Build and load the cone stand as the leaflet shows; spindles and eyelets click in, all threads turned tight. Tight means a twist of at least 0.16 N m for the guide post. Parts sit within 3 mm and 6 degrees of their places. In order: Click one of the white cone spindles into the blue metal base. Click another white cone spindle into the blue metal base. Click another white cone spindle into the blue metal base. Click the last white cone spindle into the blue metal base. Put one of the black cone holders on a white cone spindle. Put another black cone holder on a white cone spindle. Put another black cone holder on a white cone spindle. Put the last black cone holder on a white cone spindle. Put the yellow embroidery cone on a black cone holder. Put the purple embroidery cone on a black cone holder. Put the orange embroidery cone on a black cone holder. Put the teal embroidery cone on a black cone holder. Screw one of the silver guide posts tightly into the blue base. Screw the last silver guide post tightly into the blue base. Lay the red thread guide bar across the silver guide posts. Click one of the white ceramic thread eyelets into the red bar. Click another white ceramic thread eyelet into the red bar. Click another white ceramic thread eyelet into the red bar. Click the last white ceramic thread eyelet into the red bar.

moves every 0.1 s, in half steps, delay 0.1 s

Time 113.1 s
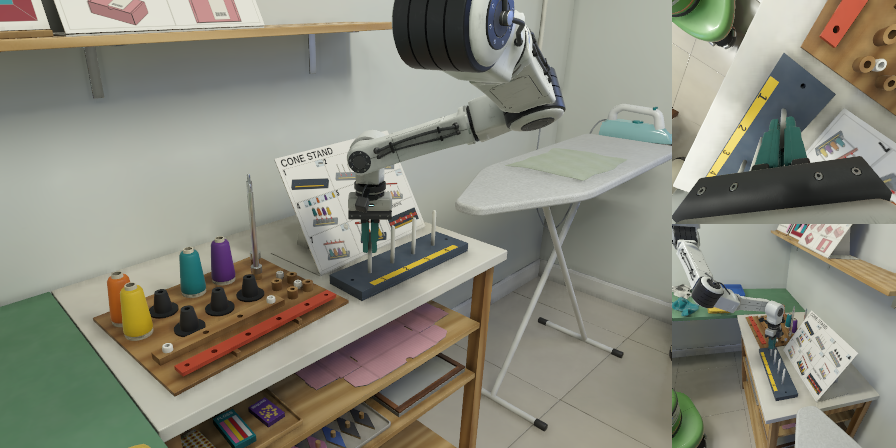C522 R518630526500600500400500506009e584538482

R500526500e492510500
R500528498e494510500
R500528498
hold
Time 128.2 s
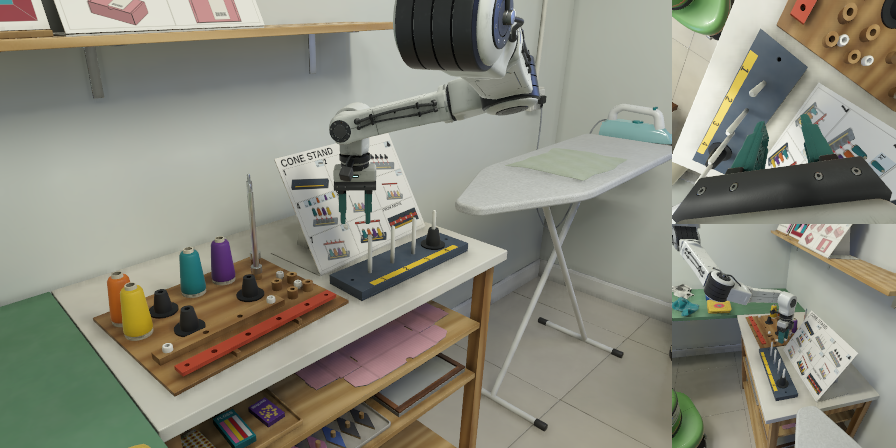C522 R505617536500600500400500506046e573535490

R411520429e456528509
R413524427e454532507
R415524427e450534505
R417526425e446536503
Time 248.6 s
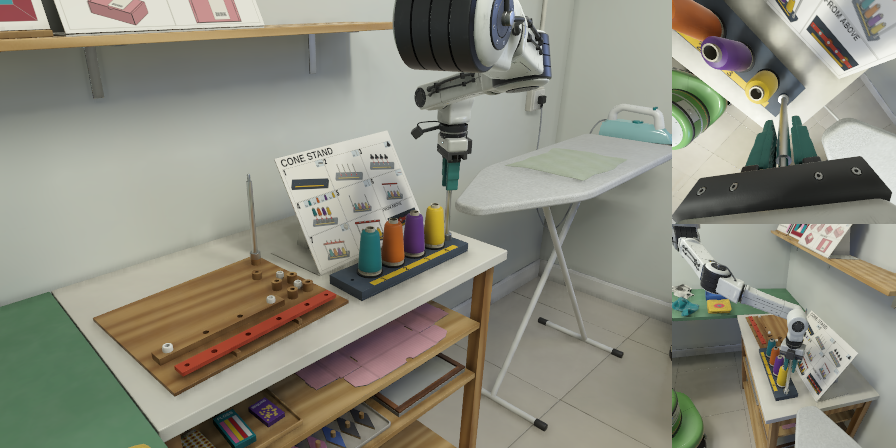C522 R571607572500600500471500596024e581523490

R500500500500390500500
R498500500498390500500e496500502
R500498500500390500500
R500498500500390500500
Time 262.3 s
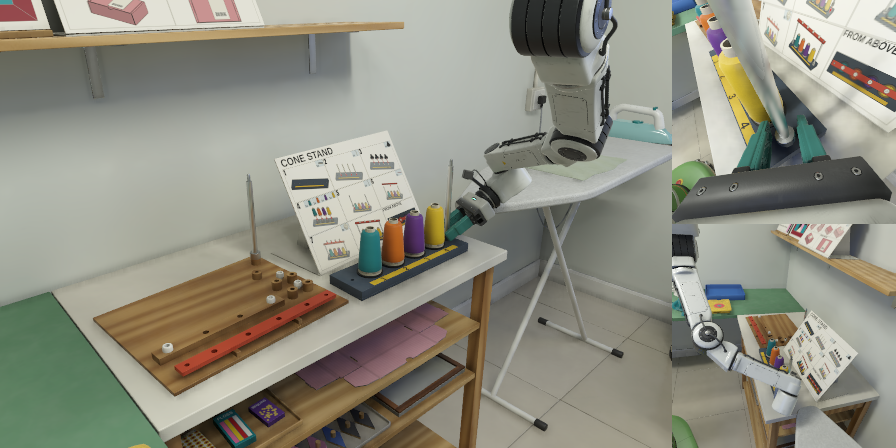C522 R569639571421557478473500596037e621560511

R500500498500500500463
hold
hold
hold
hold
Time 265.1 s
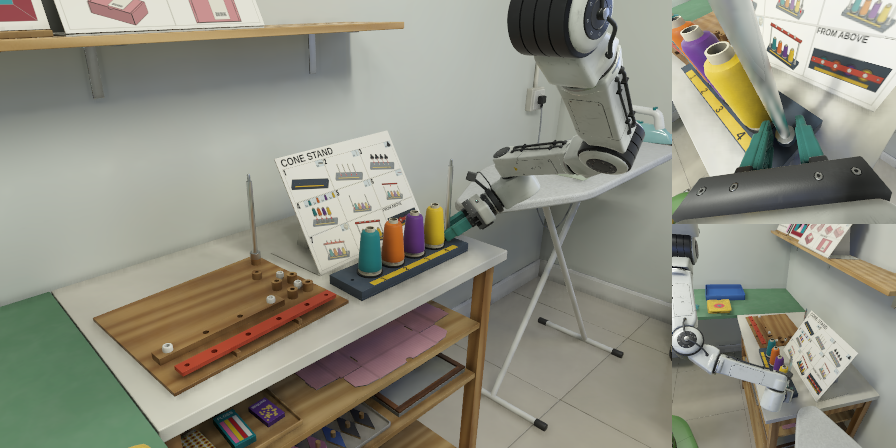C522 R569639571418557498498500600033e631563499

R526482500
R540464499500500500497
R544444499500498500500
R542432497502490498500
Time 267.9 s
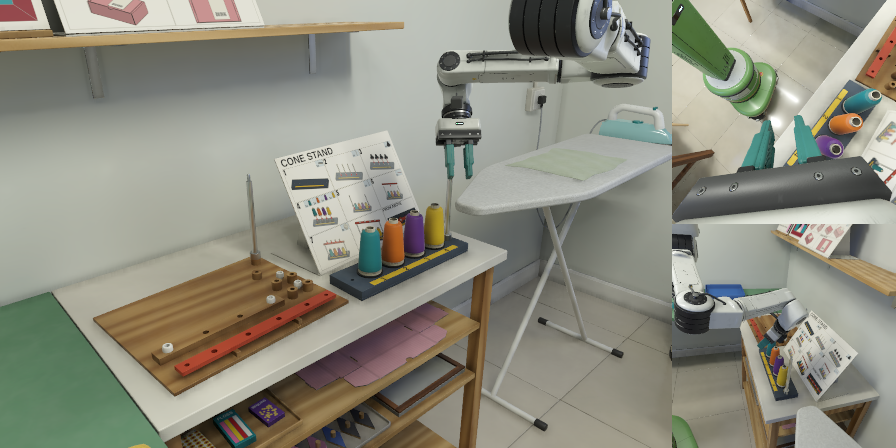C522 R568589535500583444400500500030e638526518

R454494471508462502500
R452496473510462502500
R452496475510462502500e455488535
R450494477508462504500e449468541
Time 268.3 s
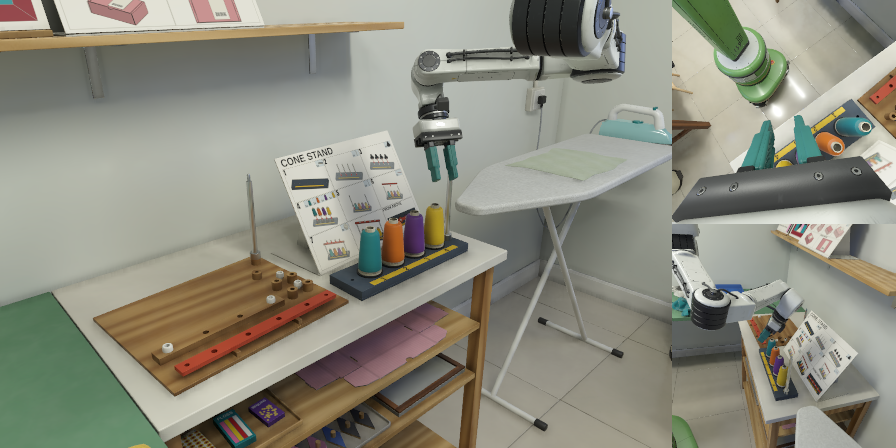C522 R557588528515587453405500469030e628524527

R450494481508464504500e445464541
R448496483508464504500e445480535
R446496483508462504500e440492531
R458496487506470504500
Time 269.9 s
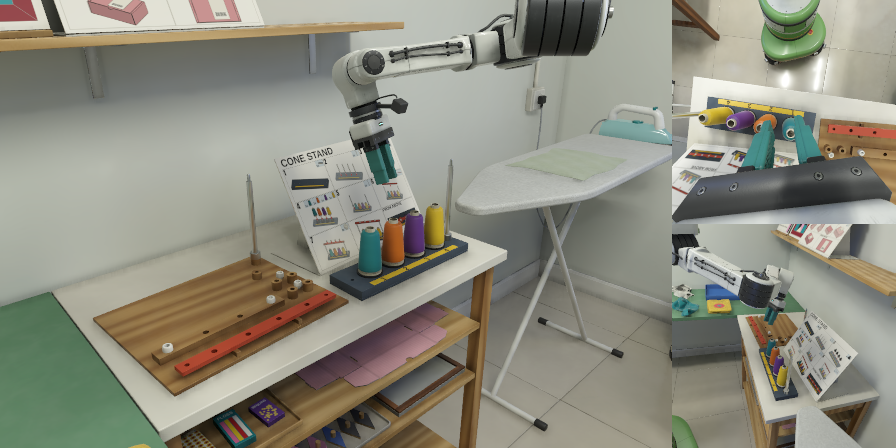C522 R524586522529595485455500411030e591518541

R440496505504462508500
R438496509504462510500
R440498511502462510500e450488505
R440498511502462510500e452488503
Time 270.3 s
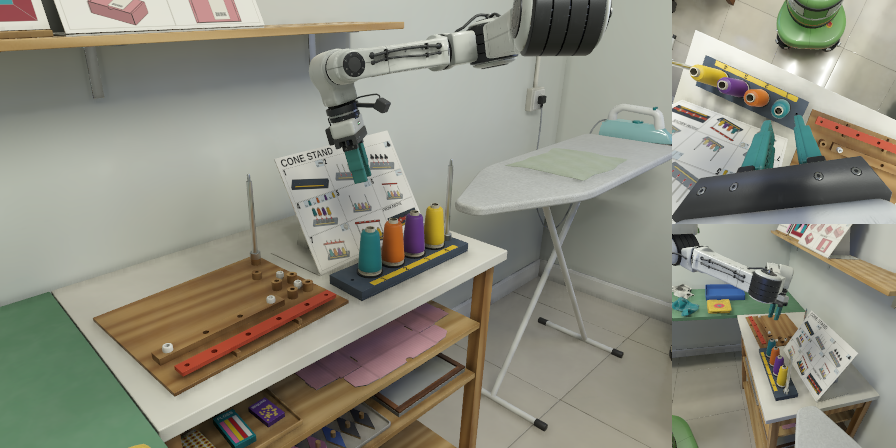C522 R511585523526596495481500402030e580517542

R440498513502462510500
R438498517500462510500
R440500519500462510500
R440498519500462510500
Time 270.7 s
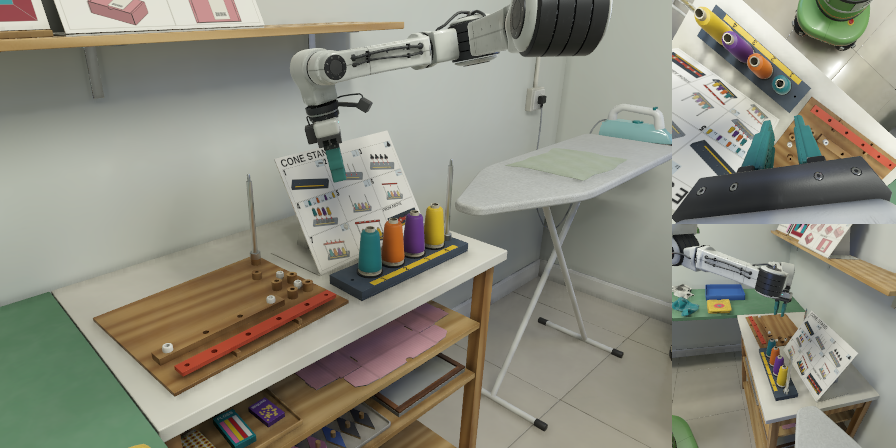C522 R500585526521598501505500400030e573517542

R440498521498462508500
R442500523498462508500
R442500523498462510500
R444500525498462510500e472492496
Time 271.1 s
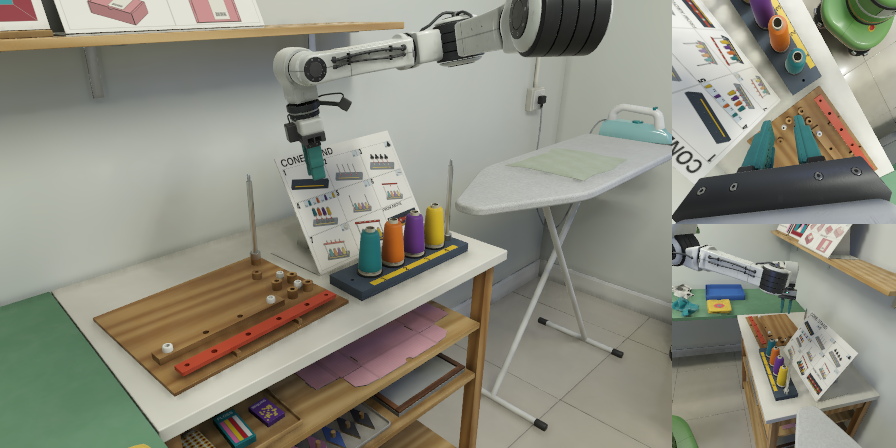C522 R486585531513599504535500406030e563517541

R444500527496464510500
R444500527496464508500
R444500527496462508500
R444500527496460508500
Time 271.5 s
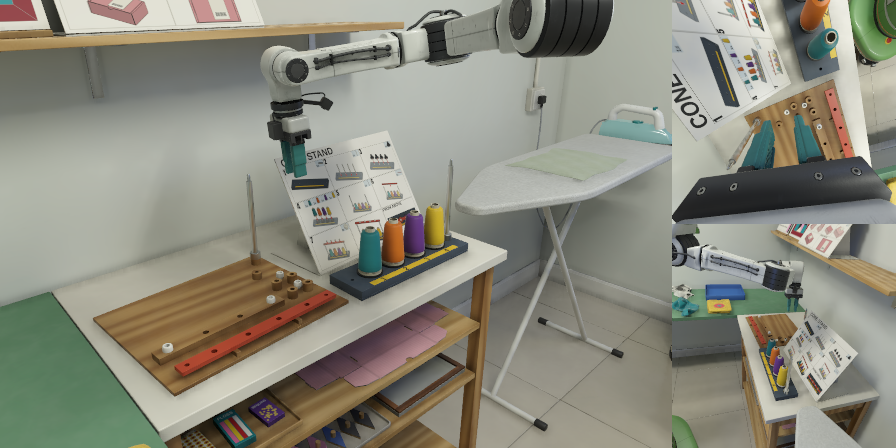C522 R476585535507600504556499417030e558516540

R444502527494462508500
R442502529494464506500
R437502533496472506500e444494483
R431502537498482504500
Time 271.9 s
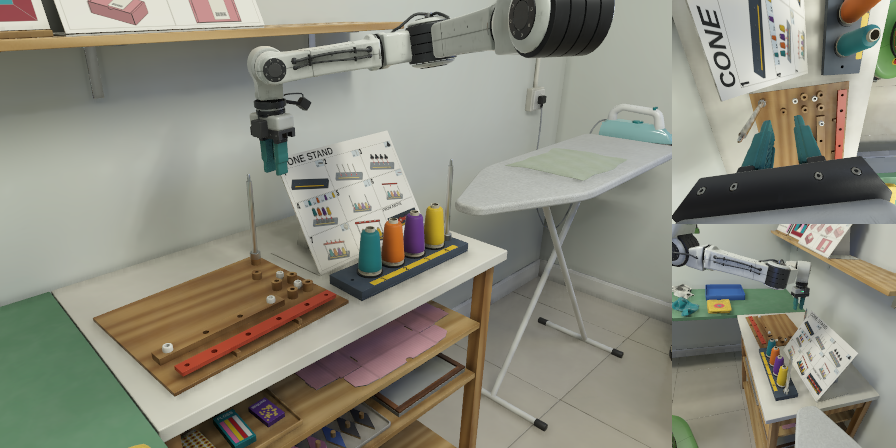C522 R462586542501600500577499436030e547517537

R433504535498490502500
R440506529
R458506523
R476504514
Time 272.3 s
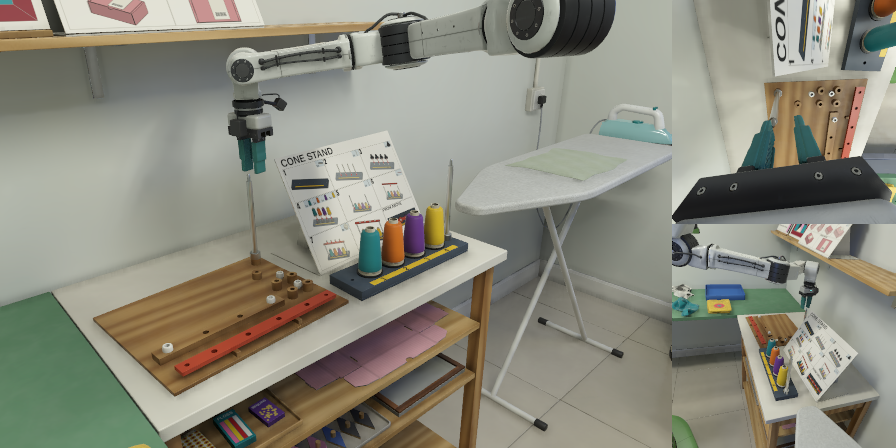C522 R450587548501600499580499440030e533517530

R488502506
R494500502
R496500502
hold
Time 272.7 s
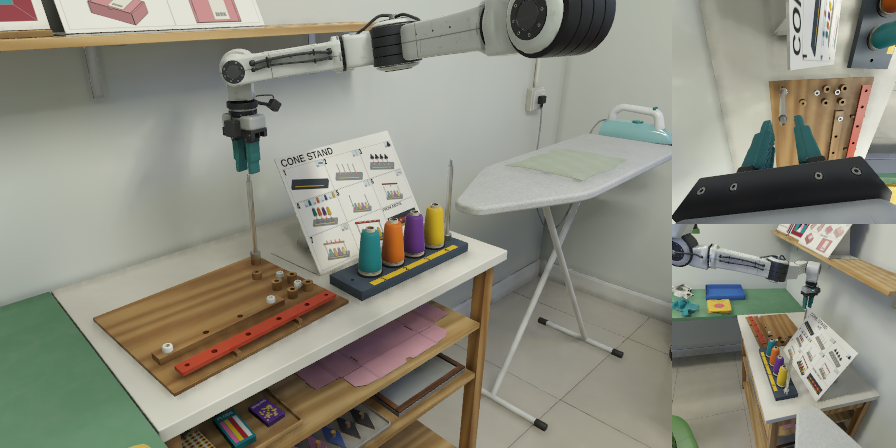C522 R448587549500600499580499440030e531517528

hold
hold
hold
R502516500
R502534500
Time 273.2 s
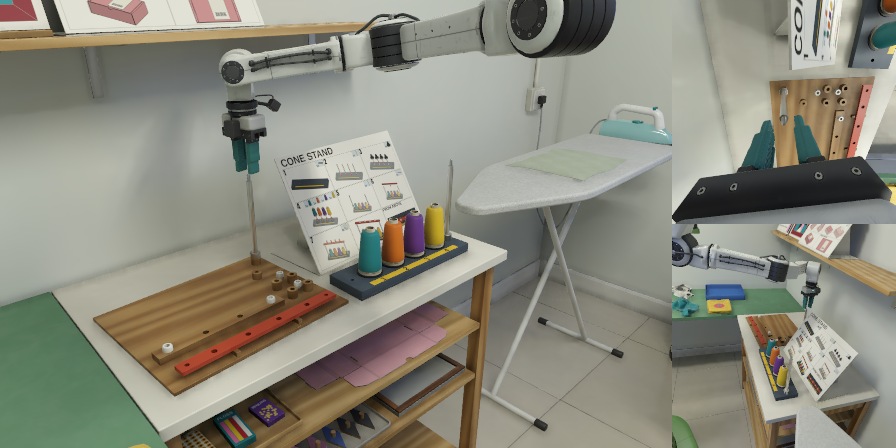C522 R448588550500600500580500440030e530518528

R500550500
R500556500e492524488
R500558500
R502556500
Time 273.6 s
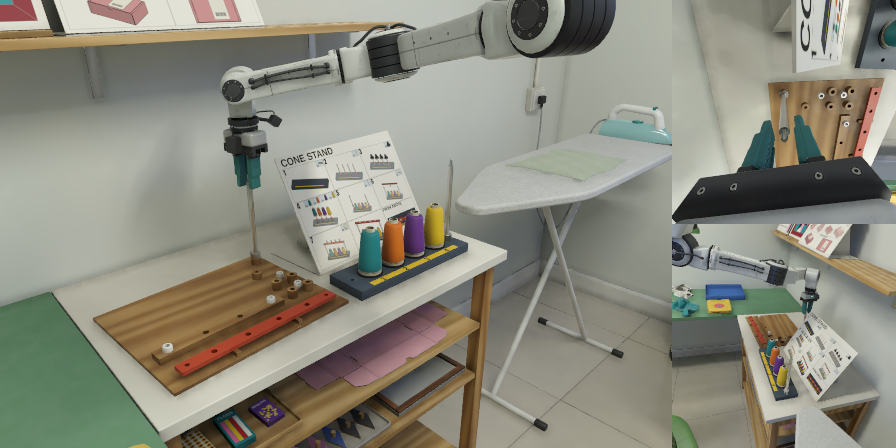C522 R448600550500600499580499440030e529523526

R500548500
R500536500
R500518500
hold
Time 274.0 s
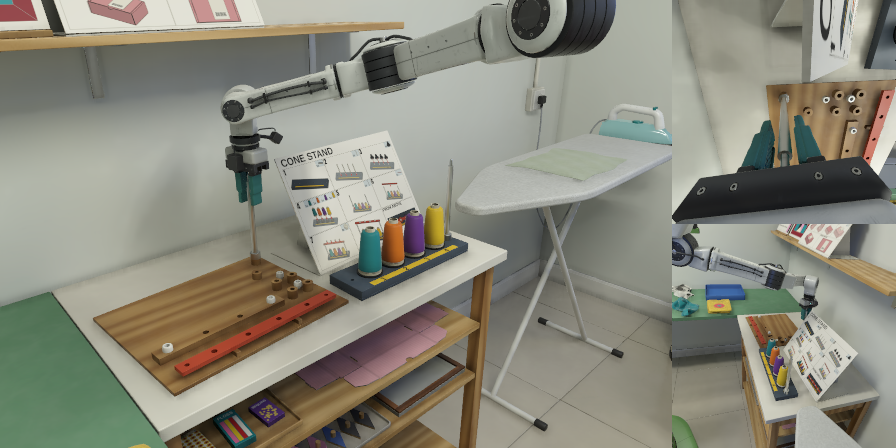C522 R448607550500600499580499439030e527527524

hold
R500498500500500500470
hold
hold
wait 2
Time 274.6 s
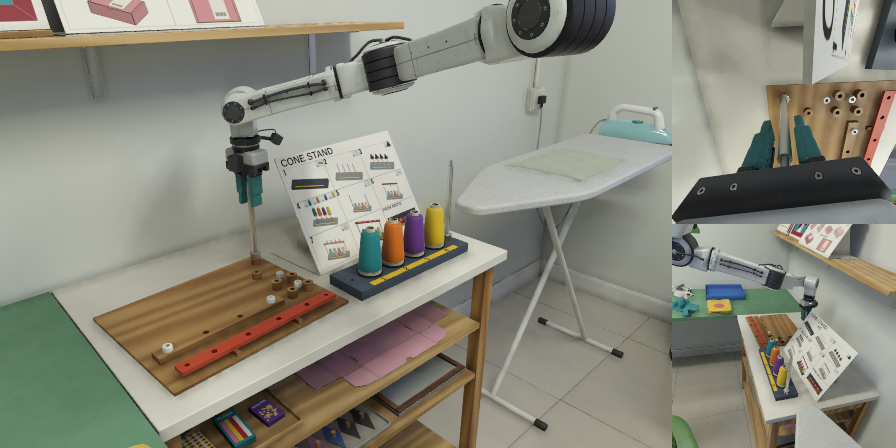C522 R448607550500600500580499440021e527528523

hold
hold
hold
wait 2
R500478500
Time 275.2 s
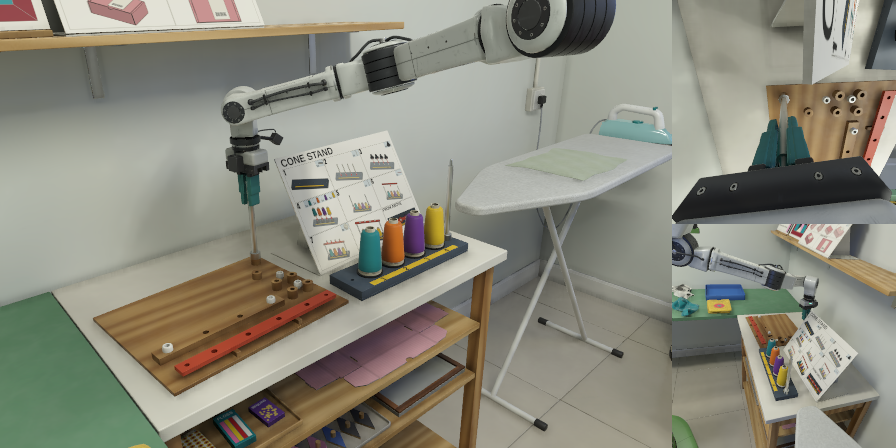C522 R448607550500600500580500440014e527528523

R502456498
R504442492e520466522
R508444482
R512460472500490500500
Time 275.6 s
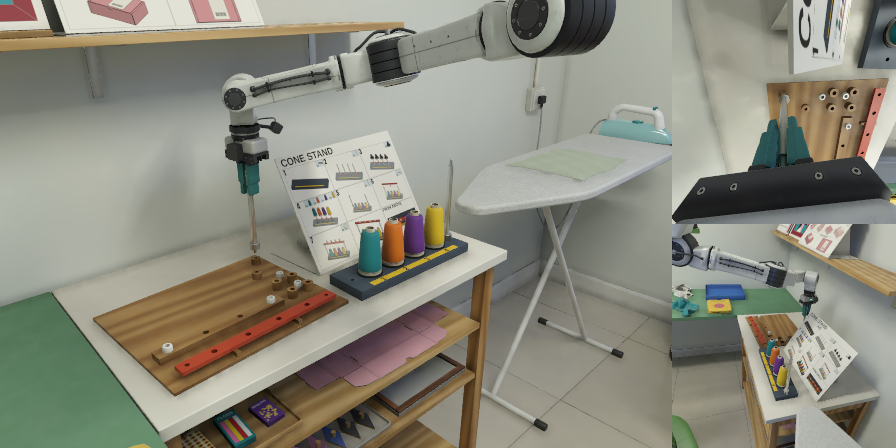C522 R449598548500600500580500440014e531522527

R515480464500478500500
R517494462500470500500
R517496464500464500500
R517498464500462500500
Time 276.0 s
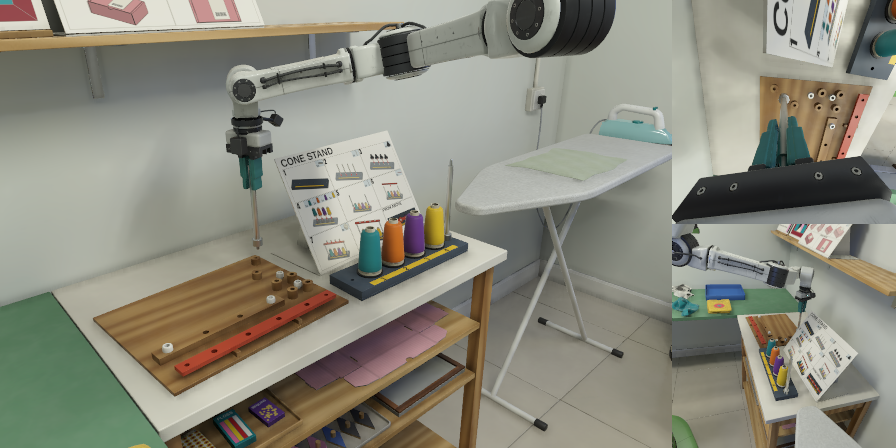C522 R452595542500600500588500453014e535522530

R517498464500462500500e518492512
R517498464500462500500
R517498466500462500500
R517500466498462500500
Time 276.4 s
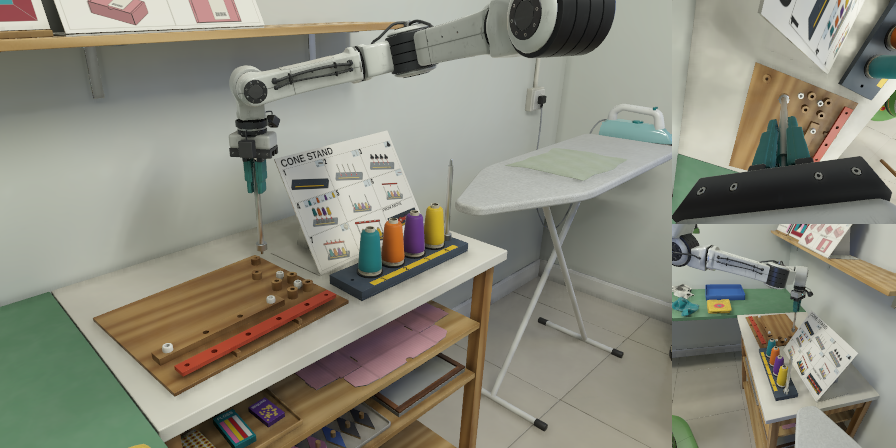C522 R455595534500600500598500479014e540521533

R519500466498462500500
R521500468500462500500
R521500468500462500500
R521500468500462498500e512492506
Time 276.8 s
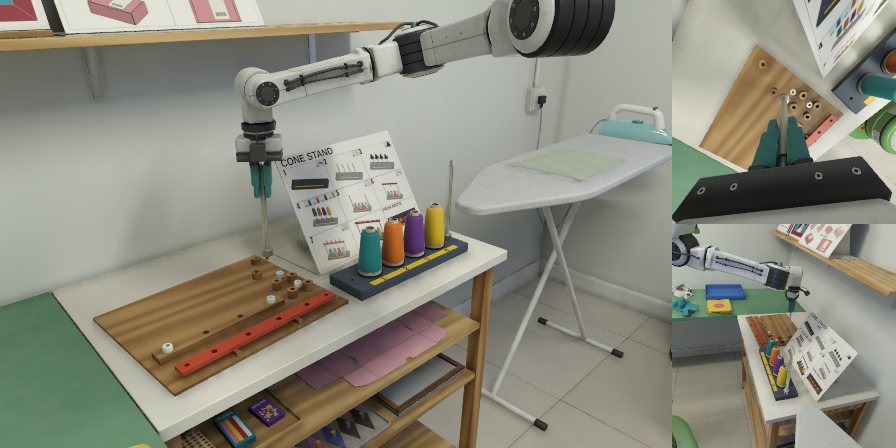C522 R459595527500600500600500507014e544521534

R526502470500462498500e516490508
R526502472500462500500e516494508
R526504472500460500500e520498508
R528502472500462500500e520494508
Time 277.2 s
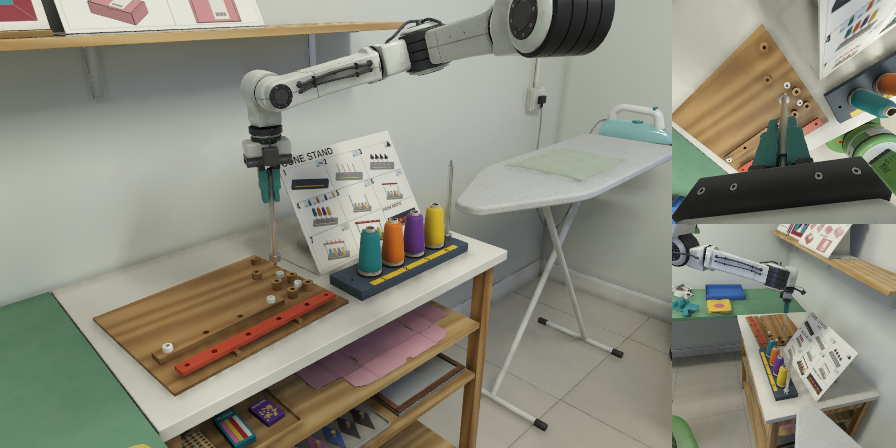C522 R465596520500600500593500537014e548520536

R530504472498462500500
R528504474498462500500
R530506476500462500500
R530504476500462500500
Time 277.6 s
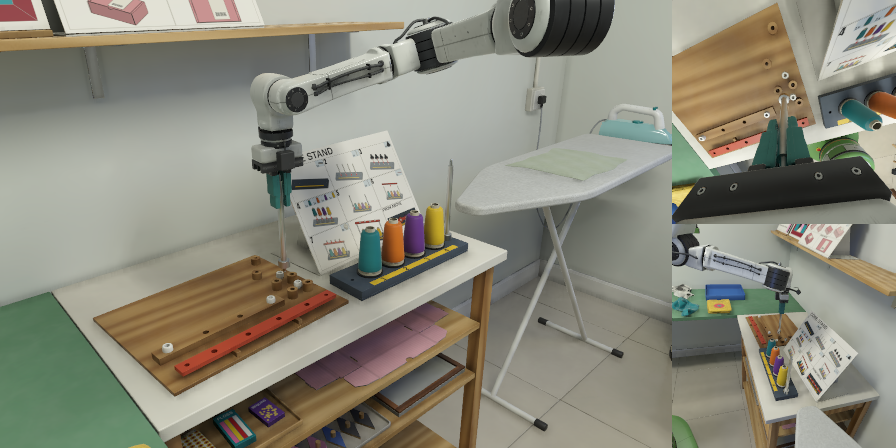C522 R471597515500600500579500561014e552519538

R530504476500462500500
R532504478500462500500
R534504477500462500500
R534502481500462500500e516488506
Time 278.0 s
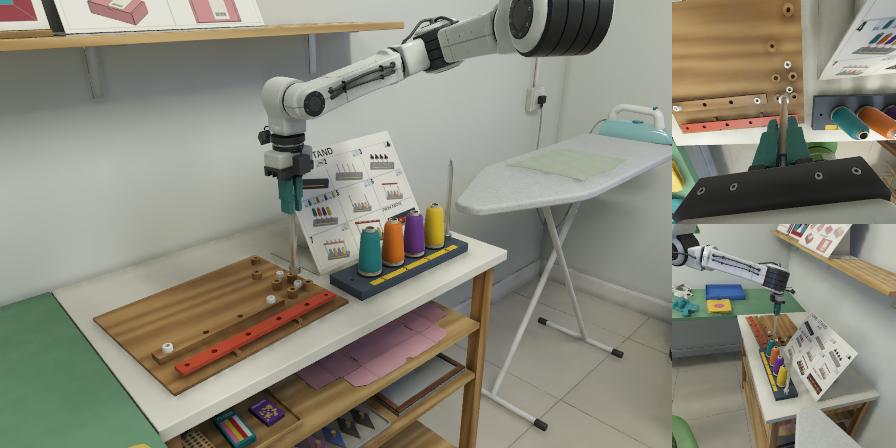C522 R477598511500600500562500578014e555519539

R536504483500462498500e516488506
R536502485500462500500e520490506
R538502487498462500500e528490508
R538500491498462500500e528486508
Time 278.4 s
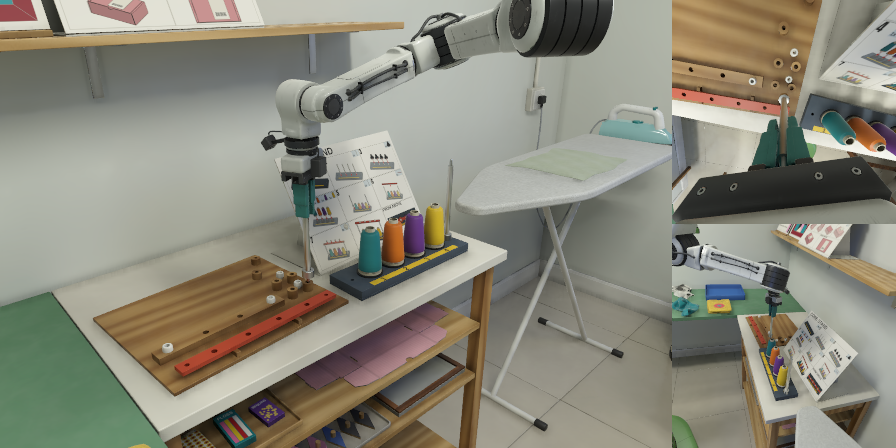C522 R485599507500600500535500594014e561516541

R538500493500462500500
R538498497500462500500
R538498501500462500500
R538496507500462500500
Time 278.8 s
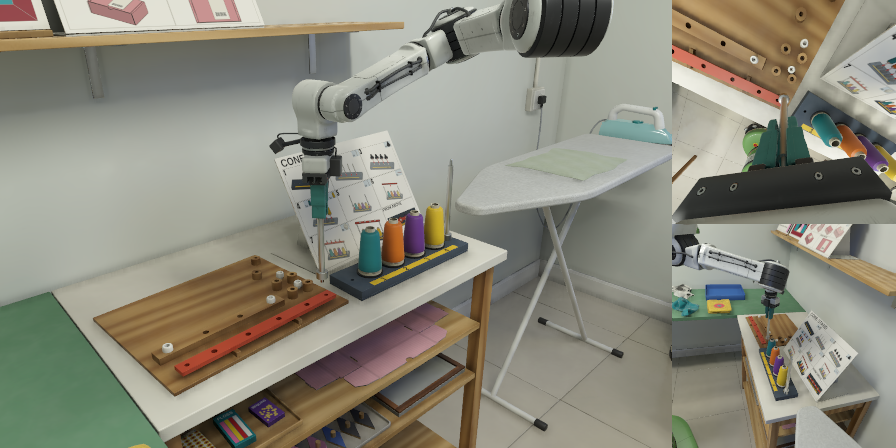C522 R492599507500600500512500599014e565514542

R538494511500462500500
R536494513500462500500
R534494517500462498500
R532494516500464498500
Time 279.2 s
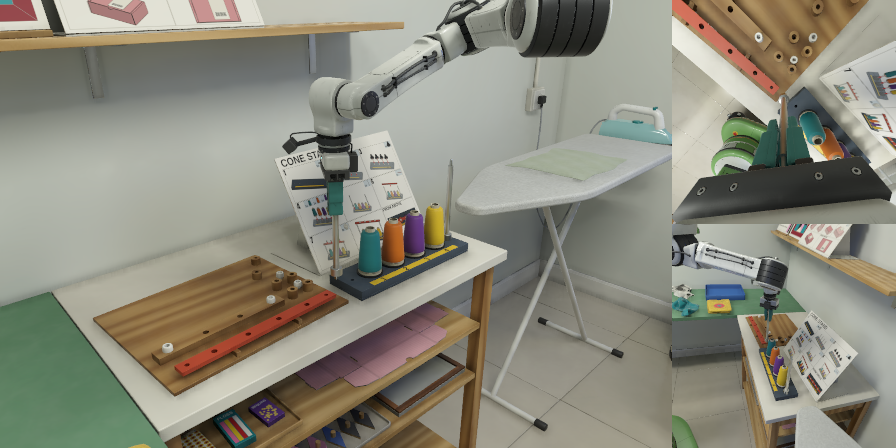C522 R500598510500600500481500598014e574509543

R532494518500466500500
R534494517500472500500
R536494519500478500500
R530496516500488500500
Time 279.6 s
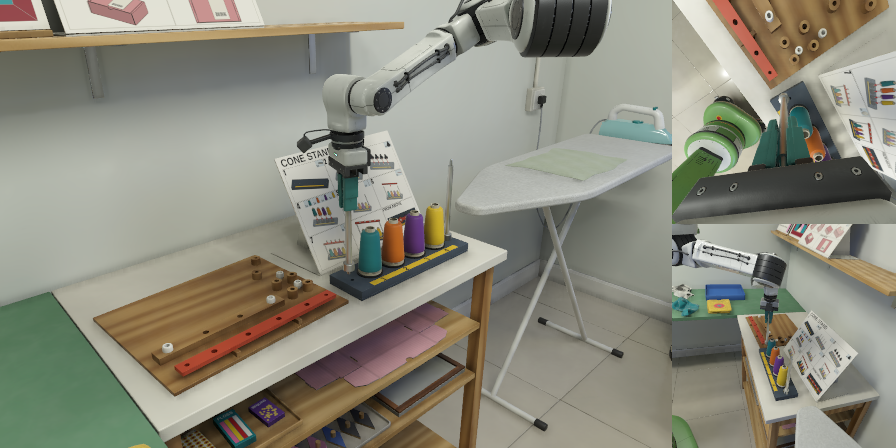C522 R507597513500600500461500592014e580505543

R522500512
R512500506
R506500504
hold
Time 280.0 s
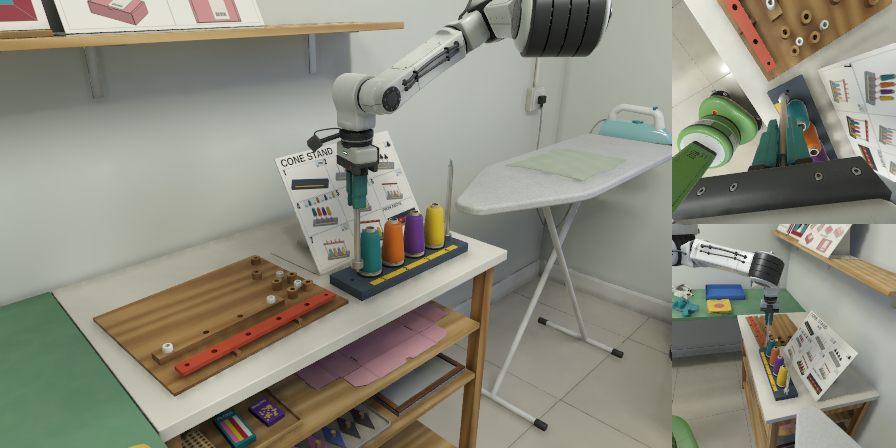C522 R510598515500600500459500591014e584504543

hold
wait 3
R492508504
R484516510
R484522508
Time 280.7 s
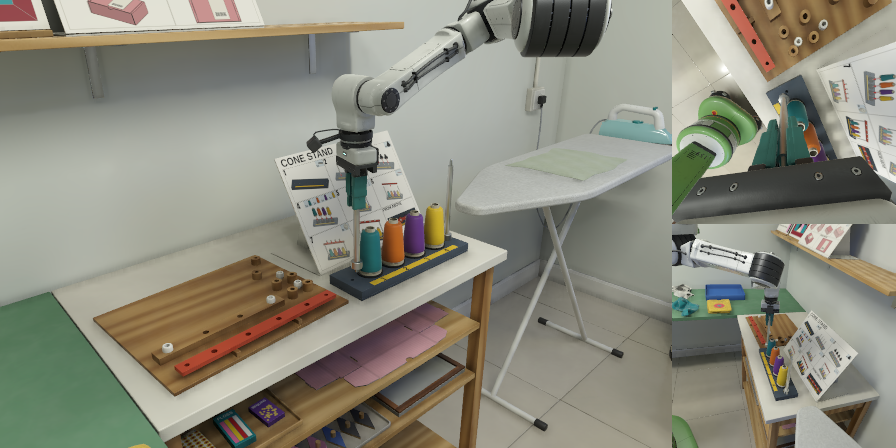C522 R509599516500600500459500591014e583504543

R490522506
R496520502
R500518502
R500516498
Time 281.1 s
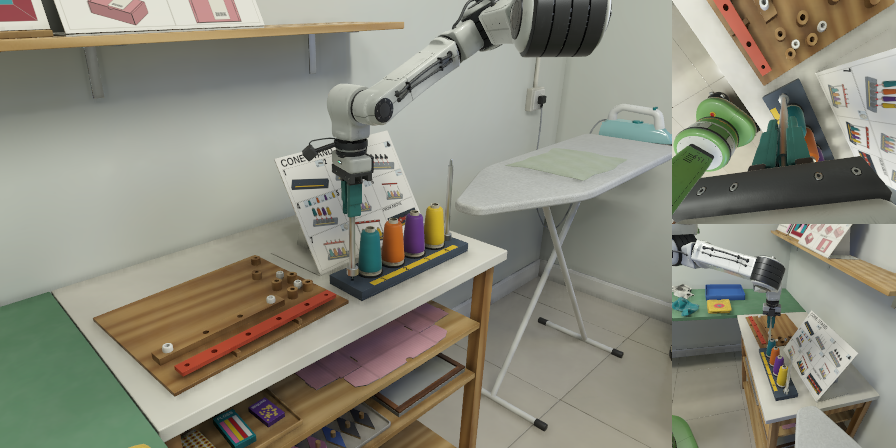C522 R508604517500600500459500591014e581509543

R500514498
R500508500
hold
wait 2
R502500500500506500500
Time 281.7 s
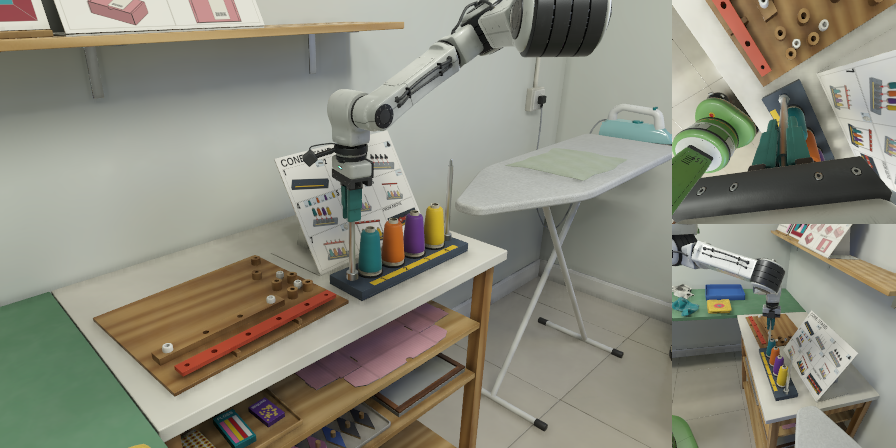C522 R507606517500600500459500591014e581510543

R502500500500546500500
R502500500500588500500
R500500500500612500500
R500500500500616500500
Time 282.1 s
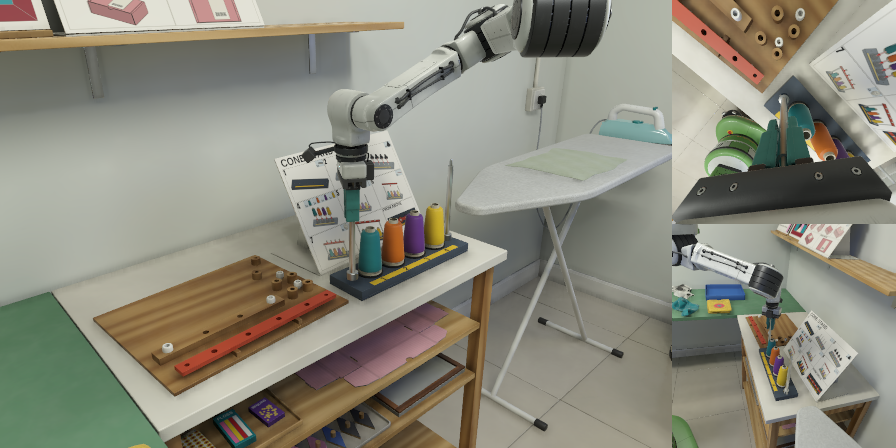C522 R508606517500600500499500600014e583514543

R502500500500616500500
R502500500500616500500
R500500500500616500500
R500500498500616500500
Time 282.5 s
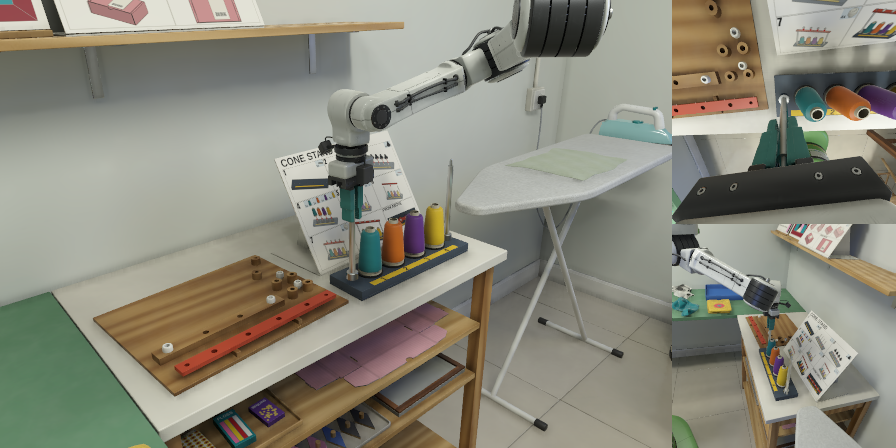C522 R508606517500600500580500561014e588527540

R500500498500616500500e514548484
R502500500500616500500
R502500500500616500500
R500500500500616500500
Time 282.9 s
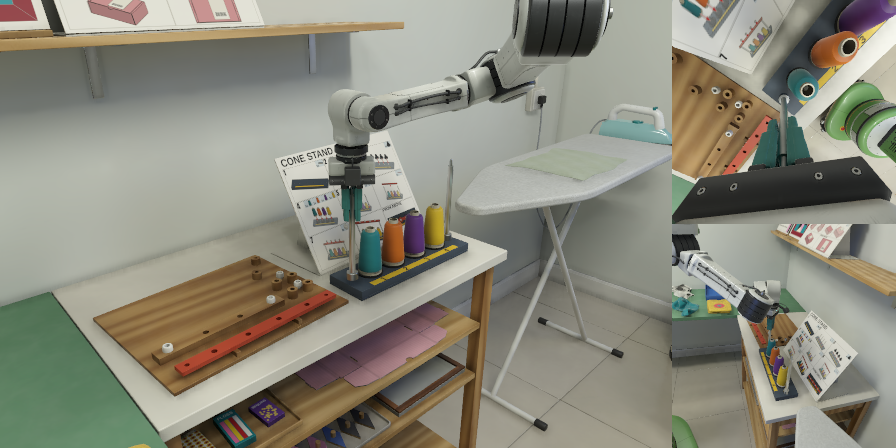C522 R508606517500600500600500493014e590535537

R500500498500616500500
R500500498500616500500
R500500500500616500500
R500500500500616500500
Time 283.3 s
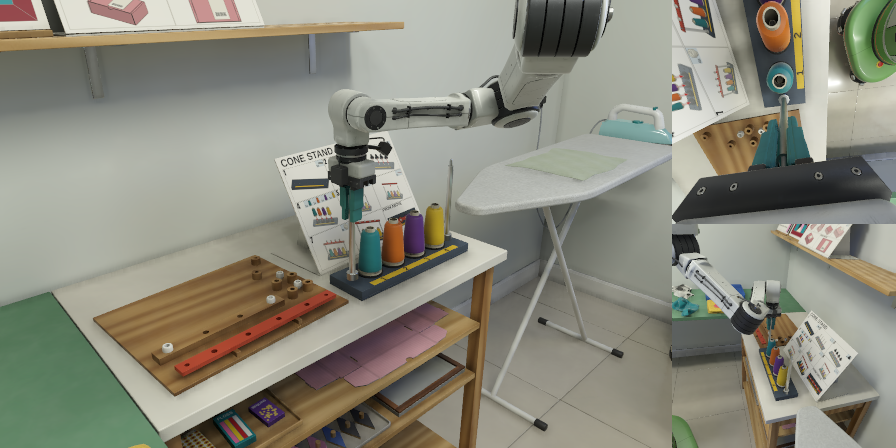C522 R508606517500600500554500416014e592550530

R500500500500616500500
R500500500500616500500e500538474
R500500498500616500500e500516488
R500500500500616500500e500502498
